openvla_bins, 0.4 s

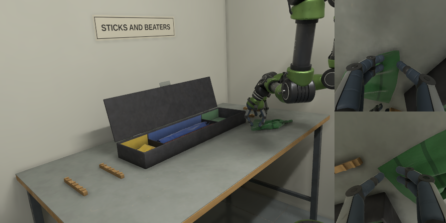R 575 16 1665, 3 98 19, 50 15 -85, 26, tips 0 -22 146, 12 21 147, -12 21 146. L 493 67 1480, 12 95 27, -93 2 37, 27, tips 0 22 146, 12 -21 147, -12 -21 147. Base. Camera 1295, -8 -97 -24

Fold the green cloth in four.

130 137 131 128 128 128 53 128 128 128 128 128 128 128 128 128 130 137 133 127 125 127 54 128 128 128 128 128 128 128 128 128 128 128 128
